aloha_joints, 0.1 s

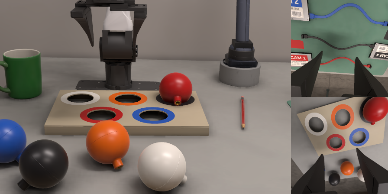R joints 1 -9 104 83 89 0, 253 -295 157, 3 1 -100, -1 100 1, 75. L joints 2 27 72 83 92 -2, 399 295 120, -3 3 -100, 8 100 3, 75. Camera 1077 -225 354, -94 -1 -35, -2 100 2
[0.035, 0.466, 1.259, 1.446, 1.600, -0.041, 1.00, 0.014, -0.155, 1.818, 1.445, 1.561, 0.008, 1.00]

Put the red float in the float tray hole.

[0.035, 0.466, 1.259, 1.446, 1.600, -0.041, 1.00, 0.024, -0.155, 1.821, 1.445, 1.561, 0.022, 1.00]
